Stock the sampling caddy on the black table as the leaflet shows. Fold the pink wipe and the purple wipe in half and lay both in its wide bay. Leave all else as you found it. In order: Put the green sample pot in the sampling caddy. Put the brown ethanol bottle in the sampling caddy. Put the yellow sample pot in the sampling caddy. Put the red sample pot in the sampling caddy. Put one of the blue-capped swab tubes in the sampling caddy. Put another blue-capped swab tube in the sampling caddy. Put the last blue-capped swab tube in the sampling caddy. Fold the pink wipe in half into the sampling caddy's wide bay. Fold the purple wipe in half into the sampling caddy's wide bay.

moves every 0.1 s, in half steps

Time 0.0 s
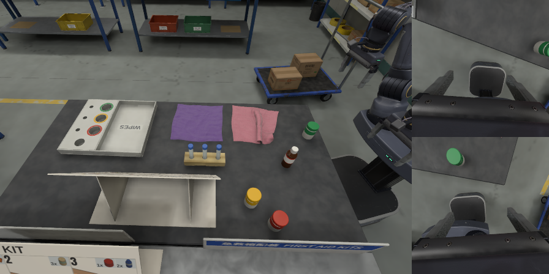C551 R656624434500600500477500597110e722570477 L654638351500600500478500597110e731573336

R503498500 L503498500
R503496500 L503496500
R503488500e499488498 L503488500e498488501
R502476499e499476498 L500476500e498476501
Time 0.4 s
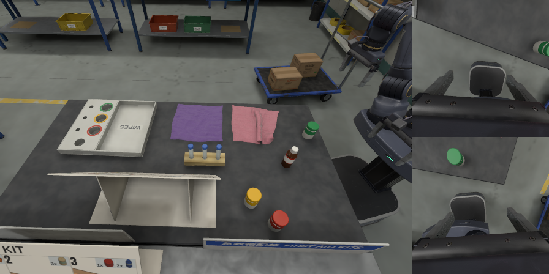C551 R656622434500600500477500597110e722569477 L654637351500600500478500597110e731572336

R502464499e497464500 L500464500e497464500
R503454500e497458500 L503454500e499458498
R503446500e499456498 L503446500e500456500
R503446500e499456498 L503446500e500456500
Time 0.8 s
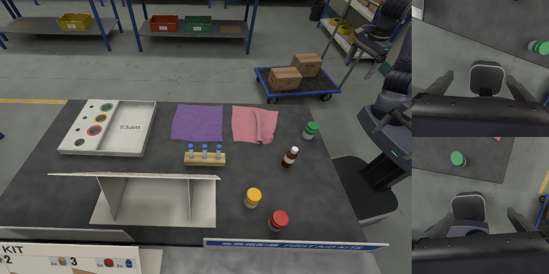C551 R656612434500600500478500597110e722561477 L654626351500600500478500597110e731564336

R502450499e497456500 L503450500e498456501
R500454500e497456500 L502454499e498456501
R501456502e499456498 L502456499e498458501
R503460500e500458500 L503460500e497458500
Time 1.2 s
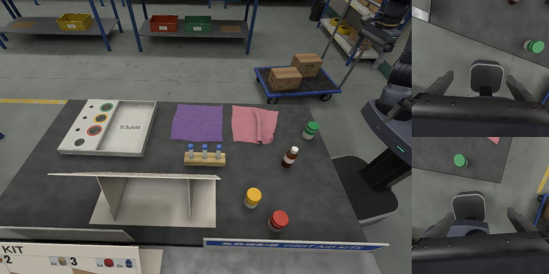C551 R656602434500600500478500597110e721551477 L654617351500600500478500597110e731554336

R504460499e500458500 L503458500e499458498
R503456500e499458498 L503456500e500458500
R503454500e499458498 L503456500e498458501
R503458500e497458500 L503458500e498458501
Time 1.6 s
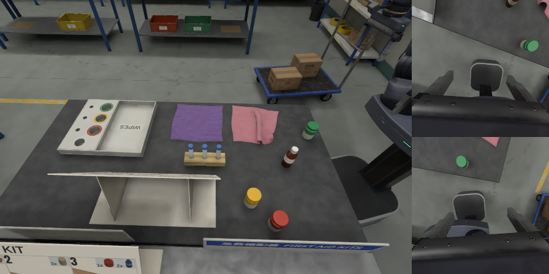C551 R656593434500600500477500597110e722542477 L654608351500600500478500597110e731545336

R502460499e497458500 L502458499e497458500
R502458499e499458498 L501458502e497458500
R503456500e499458498 L503456500e497458500
R503454500e500458500 L503456500e500458500
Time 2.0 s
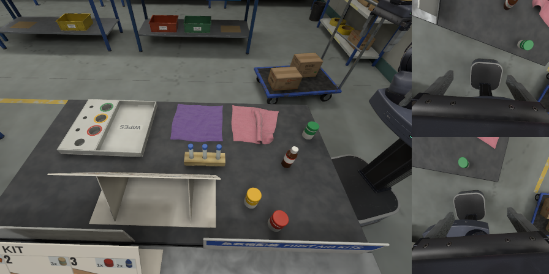C551 R656585434500600500478500597110e722533477 L654599351500600500478500597110e731536336

R503458500e500458500 L503458500e500460500
R503462500e499458498 L503462500e497458500
R503472500e498460501 L502470499e497460500
R503482500e498474501 L502482499e497474500
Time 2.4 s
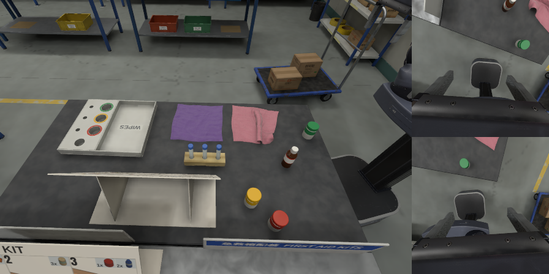C551 R656578434500600500477500597110e722524477 L654592351500600500478500597110e731527336

hold
hold
hold
hold
R494506492500500500461 L494504502500502503460
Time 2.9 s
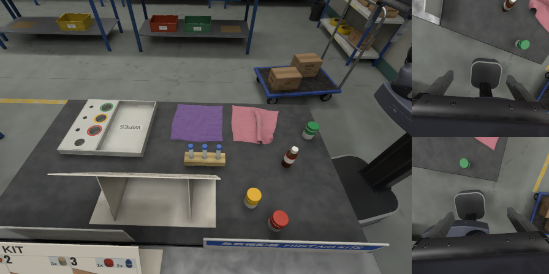C551 R656577434500600500478500597110e722523477 L654592351500600500478500597110e731526336

R482518481 L481516505500502503460
R466536466 L461534508499504506460
R449550451 L443550512499506508461
R440562443 L433560515497508510500
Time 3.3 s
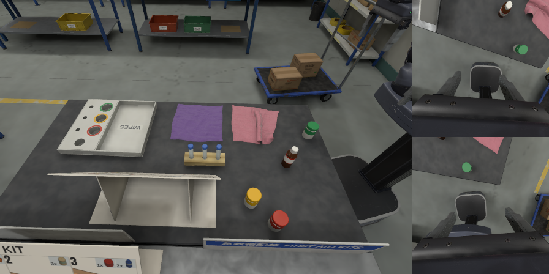C551 R651583429500600500478500597103e713524472 L648597352497600500480500598078e724529337

R439566439 L426564515497508512500
R444572442 L426566515498508514500
R449578448 L427564517498510514500
R455590456 L425566518497510512500
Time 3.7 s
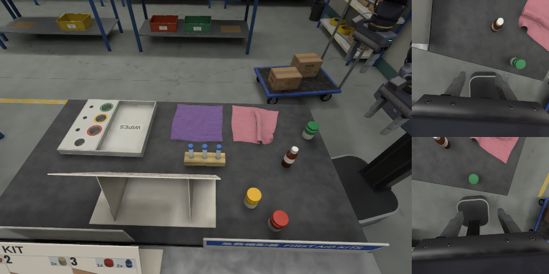C551 R636600415501600500478500597071e697530463 L630613356488599498487500599061e712536341

R464596464 L424566517497508512500
R472600474 L424566517500508513500
R478604479 L424564517500510513500
R484606482 L424564517500510513500
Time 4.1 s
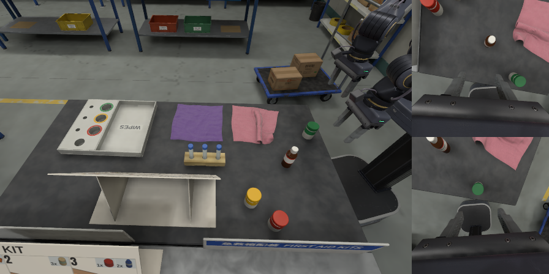C551 R629622408500600500478500597071e686537456 L613628360480598499494500600061e699547345

R489608486 L422566518498508514500
R493610491 L424566517500508516500
R495608494 L427564517501508514500
R498596497 L436554515501508512500
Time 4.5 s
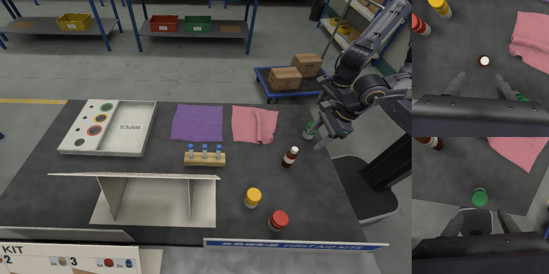C551 R627644406501600500477500597071e676546450 L598640363472596500499500600061e687562349

R500582497 L447544514500506510500
R502556499 L463530508501504507500
R503534500 L480518503499504506500
R503514500 L493506501
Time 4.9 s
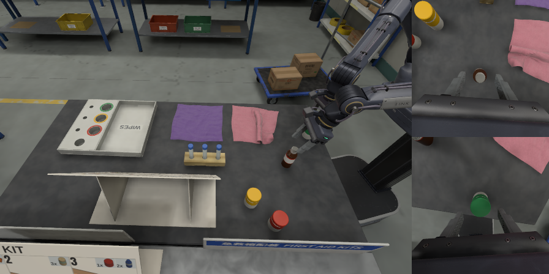C551 R626660406500600500478500597071e672552447 L588650366466594501504500600061e682573351

hold
hold
hold
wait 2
R503496500 L506496501
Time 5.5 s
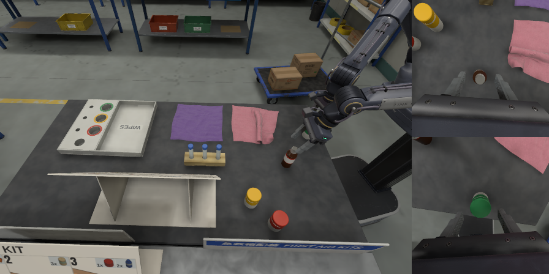C551 R626661406500600500478500597071e671552447 L587650366466594501504500600061e682573351

hold
R504496499 L503496500
hold
R502498499
L503500500
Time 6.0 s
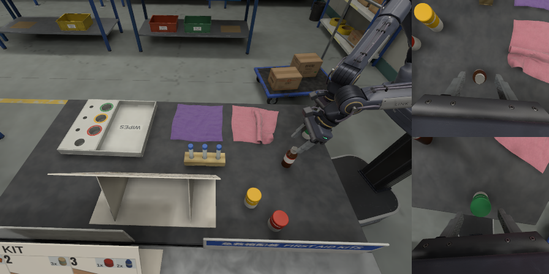C551 R626660406500600500478500597071e672552447 L587650366466594501504500600061e682573351

L503512500
R503502500 L503528500
R500514500 L504550499
R500530500 L504566499
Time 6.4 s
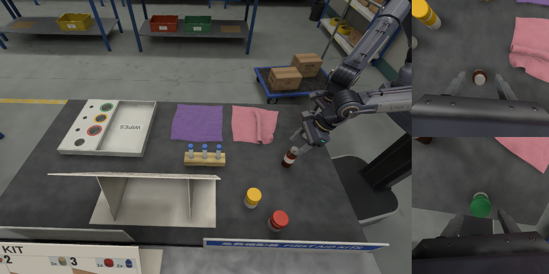C551 R626661406500600500478500597071e671552447 L588656366466594501504500600061e681576352

R500548500 L502570499
R500560500 L502564499
R501552502 L502548499
R501536502 L503534500
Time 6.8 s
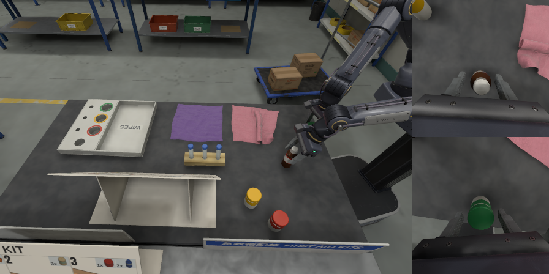C551 R626673406500600500478500597071e667559444 L587670366466594501504500600061e679583352

R502514499 L504514502
R502502499
hold
R503498500500502500477 L503498500500500500476
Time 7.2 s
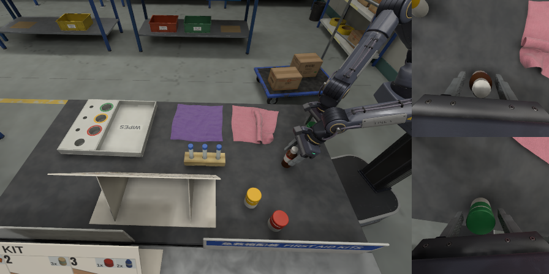C551 R626675406500600500478500597071e666560443 L588672366466594501504500600061e679584352

hold
hold
hold
hold
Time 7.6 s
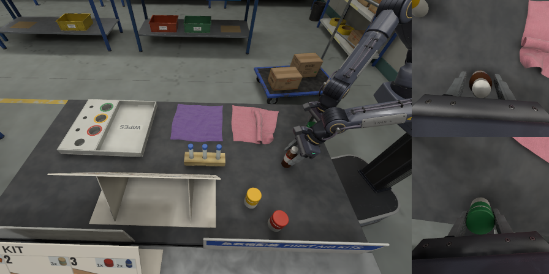C551 R626675406500600500479500598050e666560443 L587672366466594501504500600049e679585352

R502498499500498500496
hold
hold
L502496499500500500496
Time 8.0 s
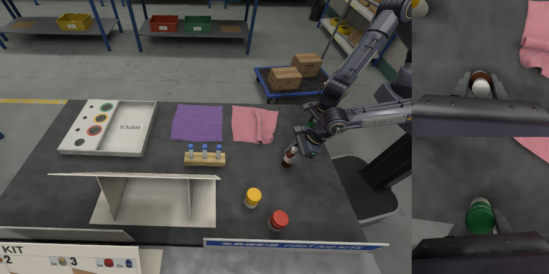C551 R626675406500600500478500597050e666560443 L587672366466594501504500600040e679585352

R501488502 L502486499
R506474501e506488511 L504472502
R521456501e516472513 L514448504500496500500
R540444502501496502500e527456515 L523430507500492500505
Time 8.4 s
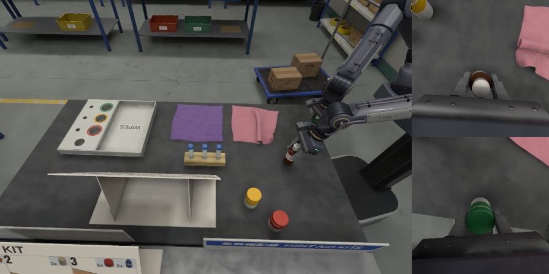C551 R628669406500600500477500597050e668557445 L589664366466594501502500600041e680580352

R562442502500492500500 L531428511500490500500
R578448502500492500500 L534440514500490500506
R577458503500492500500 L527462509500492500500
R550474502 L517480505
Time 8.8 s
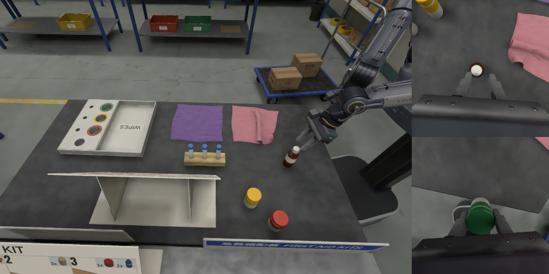C551 R643659406499600500471500596050e677544449 L595654369465594499496500600035e685567353

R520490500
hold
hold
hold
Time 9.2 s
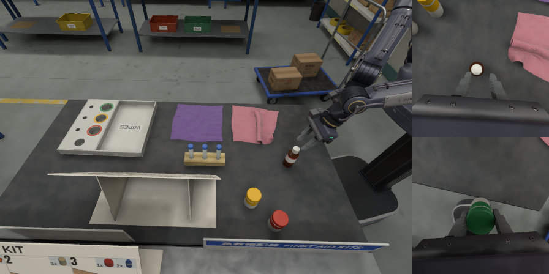C551 R644658406500600500472500596050e679543449 L595654369466594499496500600037e685566353

L495500497500500500522
L485502491
L477512487
L476522486
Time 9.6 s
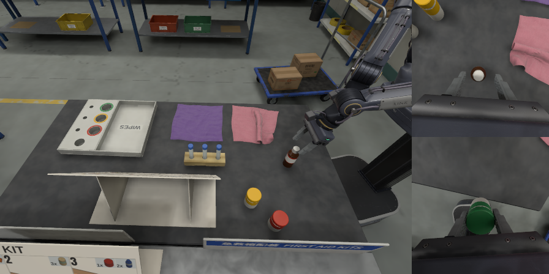C551 R644658406500600500472500596050e679543449 L591655367466594499496500600059e683570353

L485538491
L495552497
L500558500
L503554500
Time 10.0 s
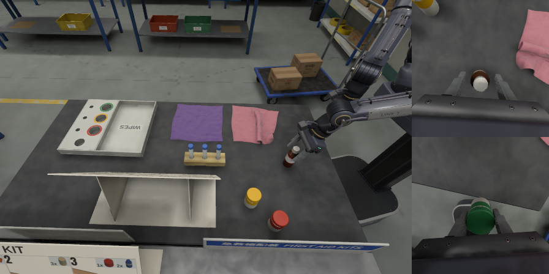C551 R644658406500600500472500596050e679543449 L589666366466594499496500600059e680578354

L503542500
L503524500
L502510499
hold
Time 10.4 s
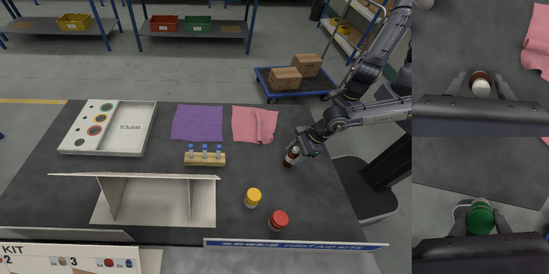C551 R644658406500600500472500596050e679543449 L589672366466594499496500600059e679582354

hold
L503498500500500500477
hold
hold
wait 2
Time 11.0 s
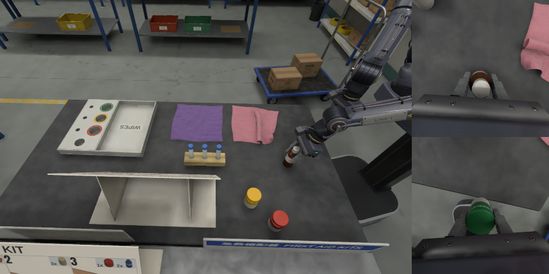C551 R644658406500600500472500596050e679543449 L589672366466594499496500600040e679582354

hold
L504496499
L504486499500500500494
L503472500
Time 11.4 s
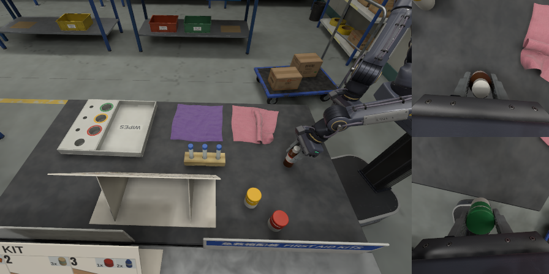C551 R644658406500600500472500596050e679543449 L589670366466594498496500600040e679582354

L509450505
L519434508
L526428510
L527438512500498500500
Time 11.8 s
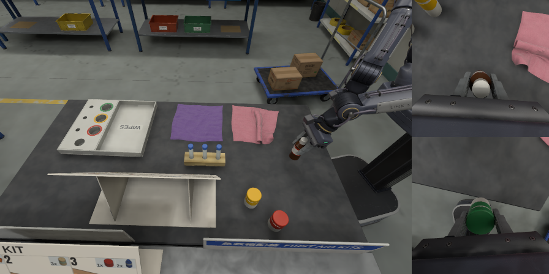C551 R644658406500600500472500596050e679543449 L593657368466594499496500600039e683571354

L523456510
L515472506
L508488504
hold
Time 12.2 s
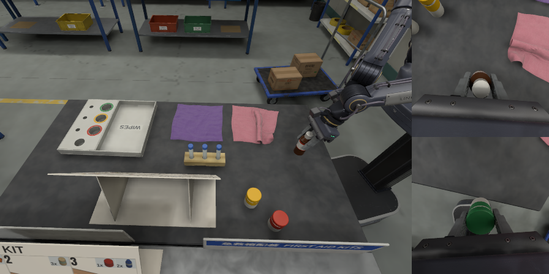C551 R644658406500600500472500596050e679543449 L595653369466594498495500600039e685565354

hold
hold
B500499501
B500495504
B500489508
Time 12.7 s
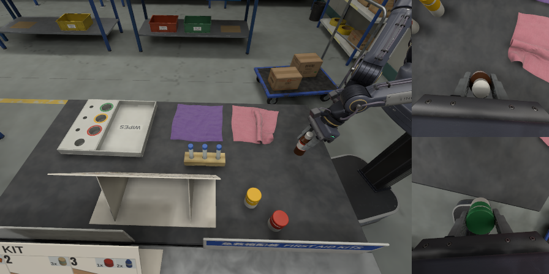C551 R644658406500600500471500596050e678543449 L595653369466594498494500600039e685565354

B499482512
B499476516
L502496503 B499471520
B500465524
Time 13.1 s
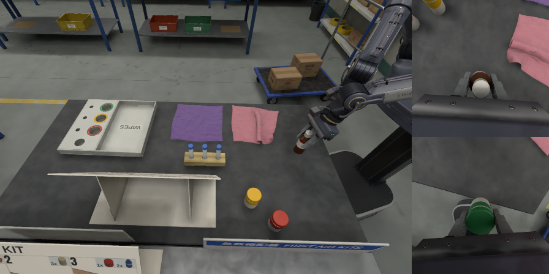C551 R642658411500600500466500594050e675543455 L595653371466594496489500599039e686565360

B500460528
B499455531
B499451534
B500446537
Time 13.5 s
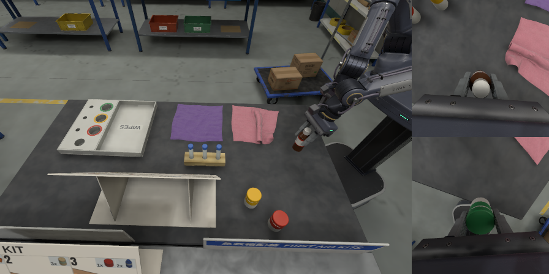C551 R638658419500600500457500590050e666543465 L595653374466594493480500598039e687565372

B500442540
B500437543
B500434545
B500433546
